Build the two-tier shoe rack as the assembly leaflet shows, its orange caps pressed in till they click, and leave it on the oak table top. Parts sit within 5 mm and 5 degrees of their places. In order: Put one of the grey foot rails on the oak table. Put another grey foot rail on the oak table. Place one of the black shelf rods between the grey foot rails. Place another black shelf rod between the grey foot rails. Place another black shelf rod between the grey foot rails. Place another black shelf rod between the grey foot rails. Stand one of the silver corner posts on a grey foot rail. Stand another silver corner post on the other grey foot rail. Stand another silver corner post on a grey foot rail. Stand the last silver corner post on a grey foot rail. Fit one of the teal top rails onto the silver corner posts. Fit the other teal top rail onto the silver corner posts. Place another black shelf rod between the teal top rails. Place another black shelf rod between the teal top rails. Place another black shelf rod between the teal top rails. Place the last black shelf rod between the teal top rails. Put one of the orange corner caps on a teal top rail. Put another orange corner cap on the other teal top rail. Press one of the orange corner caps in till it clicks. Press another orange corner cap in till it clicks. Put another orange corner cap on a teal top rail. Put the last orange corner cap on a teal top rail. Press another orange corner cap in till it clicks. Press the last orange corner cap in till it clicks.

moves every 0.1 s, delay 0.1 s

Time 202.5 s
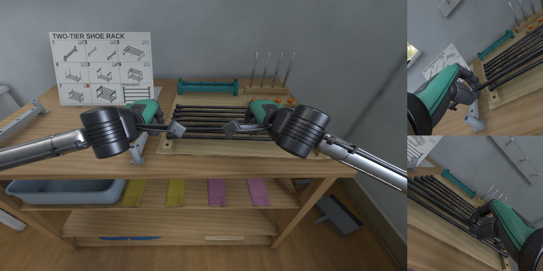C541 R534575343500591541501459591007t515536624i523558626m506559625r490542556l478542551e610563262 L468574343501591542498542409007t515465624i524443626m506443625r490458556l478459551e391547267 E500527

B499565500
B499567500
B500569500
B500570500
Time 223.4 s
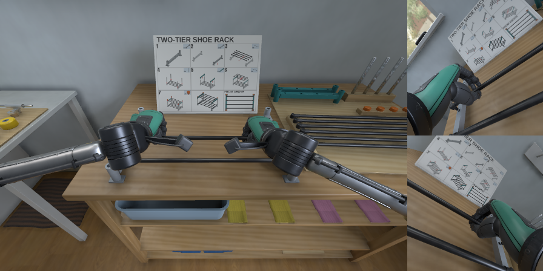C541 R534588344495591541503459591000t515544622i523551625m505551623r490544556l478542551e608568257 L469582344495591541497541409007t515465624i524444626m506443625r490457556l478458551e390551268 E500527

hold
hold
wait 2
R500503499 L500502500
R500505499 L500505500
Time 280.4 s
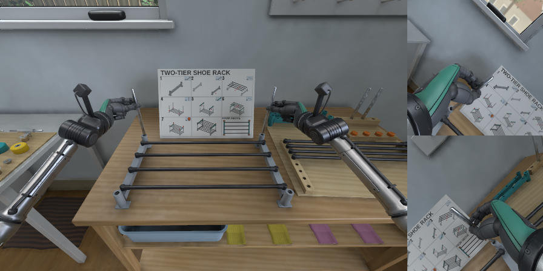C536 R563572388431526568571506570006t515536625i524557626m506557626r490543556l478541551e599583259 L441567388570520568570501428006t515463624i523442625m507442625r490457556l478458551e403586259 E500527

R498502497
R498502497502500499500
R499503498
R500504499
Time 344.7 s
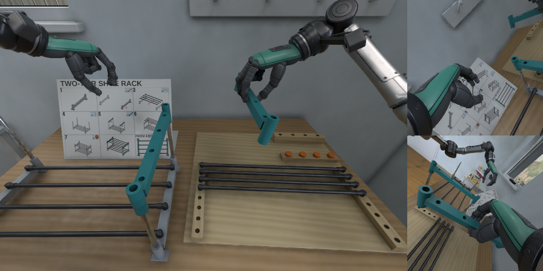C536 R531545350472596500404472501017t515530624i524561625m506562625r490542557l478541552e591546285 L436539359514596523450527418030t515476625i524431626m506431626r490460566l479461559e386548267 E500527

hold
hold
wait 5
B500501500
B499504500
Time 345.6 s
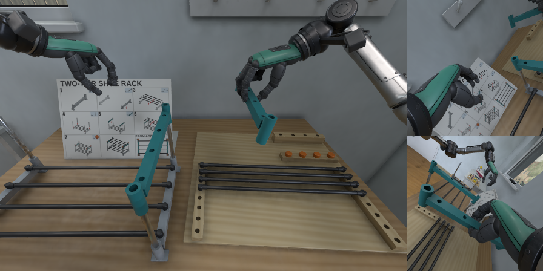C536 R531545350472596500404472501017t515530624i523562625m506562625r490543556l478541551e591546285 L436539359514596523450527418030t515476625i524431626m506431626r490460566l479461559e386548267 E500527

R499499499 B498508500
B497513500
B496518500
B494523500
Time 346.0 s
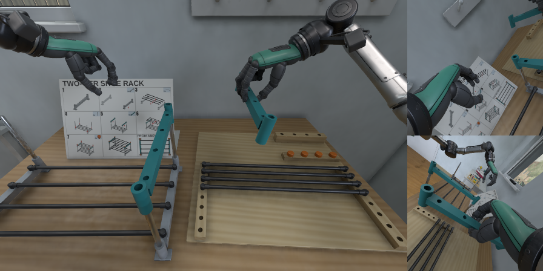C536 R531545350472596500404472501017t515530624i523562625m506562625r490543556l478541551e591546285 L436539359514596523450527418030t515476625i524431626m506431626r490460566l479461559e386548267 E500527

B493527500
B493530500
B492534500
B491538500
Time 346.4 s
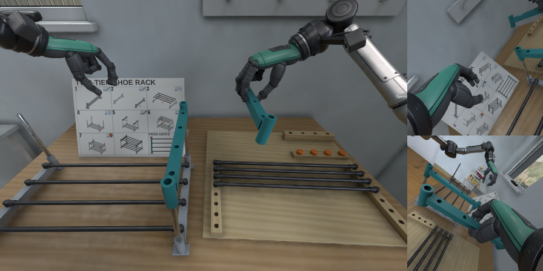C536 R531545350472596500404472501017t515530624i523562625m506562625r490543556l478541551e591546285 L436539359514596523450527418030t515476625i524431626m506431626r490460566l479461559e386548267 E500527

B490542500
B489545500
B488549500
B487551500
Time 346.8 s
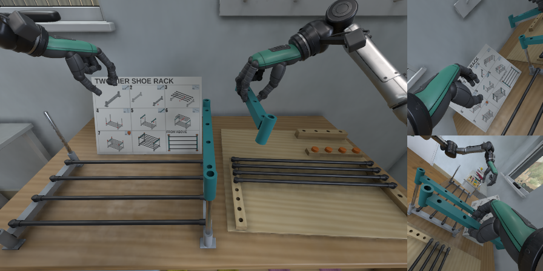C536 R531545350472596500404472501017t515530624i523562625m506562625r490543556l478541551e591546285 L436539359514596523450527418030t515476625i524431626m506431626r490460566l479461559e386548267 E500527

B487553500
B487555500
B487557499
B486559499
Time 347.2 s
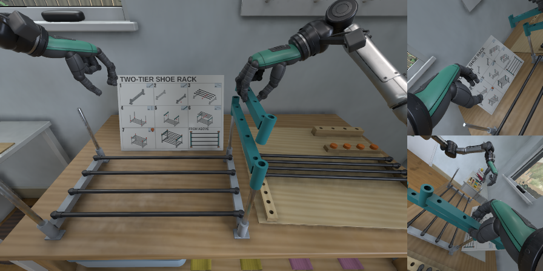C536 R531545350472596500404472501017t515530624i523562625m506562625r490543556l478541551e591546285 L436539359514596523450527418030t515476625i524431626m506431626r490460566l479461559e386548267 E500527

B485560500
B485560500
Rt502519494 B485560500
B486560500
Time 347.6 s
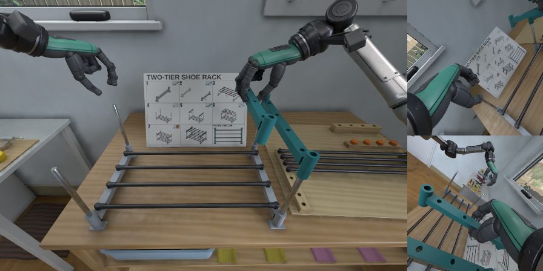C536 R531545350472596500404472501017t515530624i523562625m506562625r490543556l478541551e592546285 L436539359514596523450527418030t515476625i524431626m506431626r490460566l479461559e386548267 E500527

B486560500
B486559500
B486558500
B486556500
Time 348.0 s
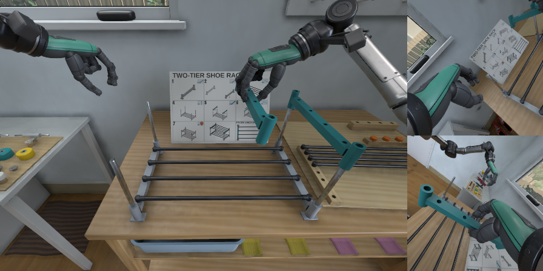C536 R531545350472596500404472501017t515530624i523561625m506562625r490543556l478541551e589546284 L436539359514596523450527418030t515476625i524431626m506431626r490460566l479461559e383548266 E500527

B486555500
B487552500
B488550499
B489547499
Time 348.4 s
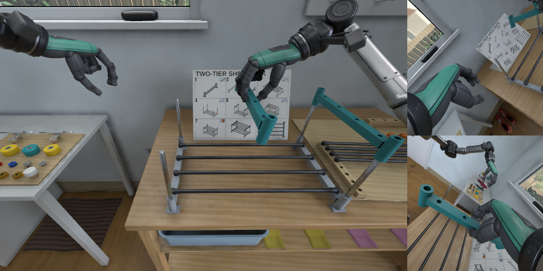C536 R531545350472596500404472501017t515530624i523561625m506562625r490543556l478541551e592546285 L436539359514596523450527418030t515476625i524431626m506431626r490460566l479461559e386548267 E500527

Ri499490497 B490544500
B490540500
B491536500
B492532500
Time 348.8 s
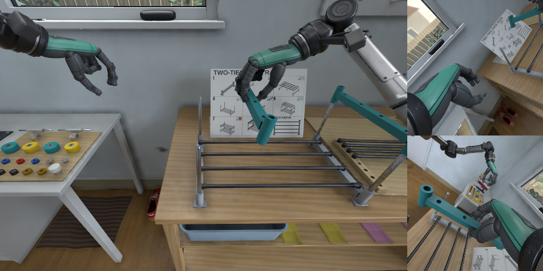C536 R531545350472596500404472501017t515530624i523562626m506562625r490543556l478541551e592546285 L436539359514596523450527418030t515476625i524431626m506431626r490460566l479461559e387548267 E500527

B493528500
B494524500
B495520500
B497516500
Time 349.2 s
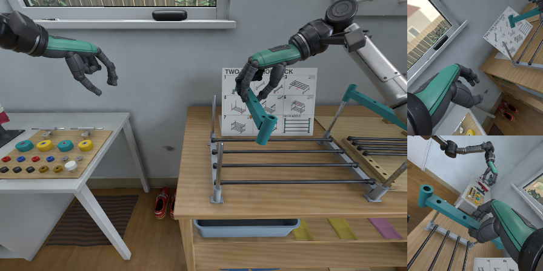C536 R531545350472596500404472501017t515530624i523562626m506562625r490543556l478541551e592546285 L436539359514596523450527418030t515476625i524431626m506431626r490460566l479461559e386548267 E500527

B498511500
B499506500
hold
hold
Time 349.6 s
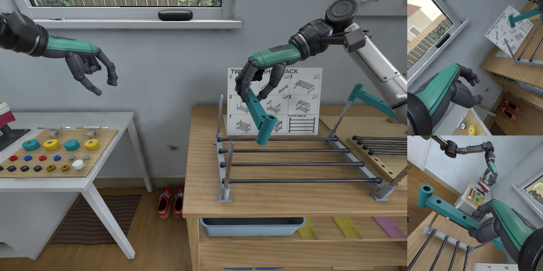C536 R531545350472596500404472501017t515530624i523562626m506562625r490543556l478541551e592546285 L436539359514596523450527418030t515476625i524431626m506431626r490460566l479461559e387548267 E500527

hold
hold
hold
R489502506500500497500
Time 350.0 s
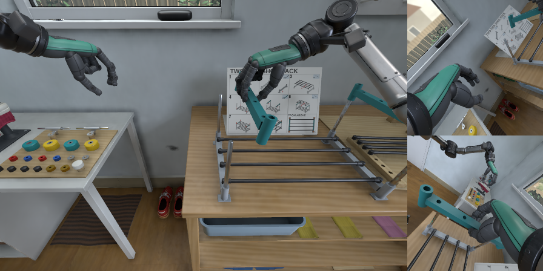C536 R531545350472596500404472501017t515530624i523562626m506562625r490543556l478541551e591546285 L436539359514596523450527418030t515476625i524431626m506431626r490460566l479461559e386548267 E500527

R479505513500500494500
R469506518500500492500
R467507519500500491500
R474509514500500493500
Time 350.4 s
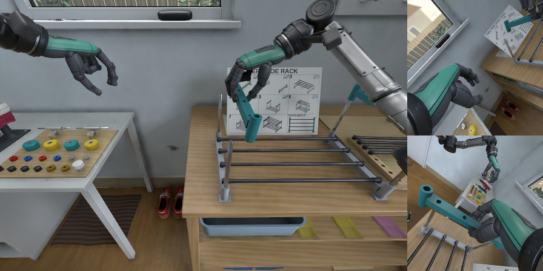C536 R522548356480598500402480501017t515530624i523562626m506562625r490543556l478541551e580541291 L436539359514596523450527418030t515476625i524431626m506431626r490460566l479461559e386548267 E500527

R485510508501501496500
R495506503501501498500
hold
hold
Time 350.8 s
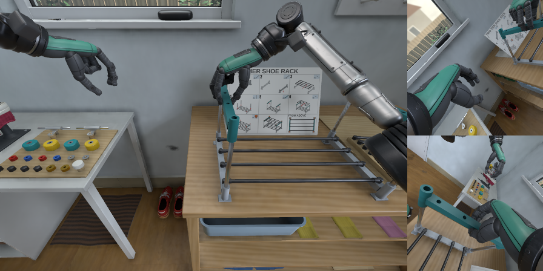C536 R517551359486599500401486502017t515530624i523562626m506562625r490543556l478541551e576540292 L436539359514596523450527418030t515476625i524431626m506431626r490460566l479461559e386548267 E500527

hold
hold
R501502500500500501500
R501505500
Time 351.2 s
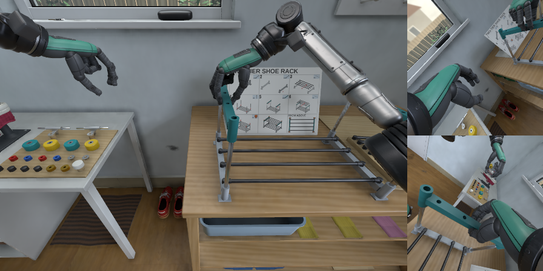C536 R517551359486599500401486502017t515530624i523562626m506562625r490543556l478541551e576540292 L436539359514596523450527418030t515476625i524431626m506431626r490460566l479461559e386548267 E500527

R501505500
R500504500
R500502500
hold
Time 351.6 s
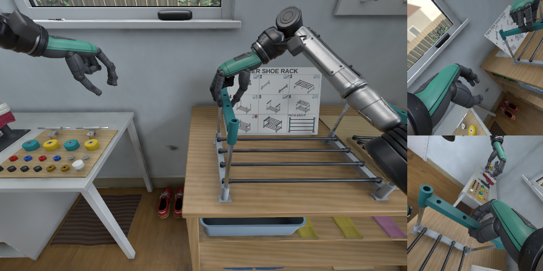C536 R517553360485599500401485502017t515530624i523562626m506562625r490543556l478541551e576541292 L436539359514596523450527418030t515476625i524431626m506431626r490460566l479461559e386548267 E500527

hold
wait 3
R500505499t501515495i499492497m500495498
R500509499t500505499i500497499m500498499
R500511500t500499500i500501500m500501500
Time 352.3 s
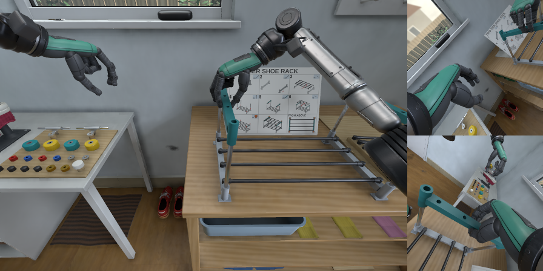C536 R517554360485599500401485502017t515530624i524562626m506562625r490543556l478541551e577542292 L436539359514596523450527418030t515476625i524431626m506431626r490460566l479461559e386548267 E500527

R500509500t500499500i500501500m500501500
R500506499t500499500i500502500m500502500
R500502499t500498500i500503500m500502500
Rt500495500i500507500m500505500r500499501l500499501
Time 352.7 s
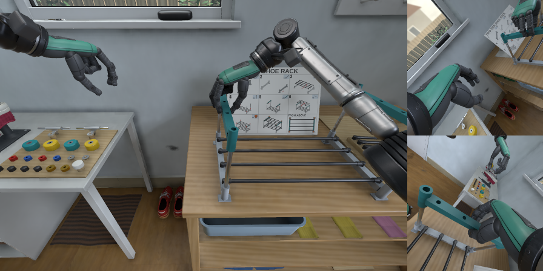C536 R517558359485599500401485502021t515528624i524563626m506564625r490543556l478541551e577544291 L436539359514596523450527418030t515476625i524431626m506431626r490460566l479461559e386548267 E500527

Rm500505500r500500503l500499504
Rt500498500r500499504l500499503
Rr500498507l501498504
Rl501498503
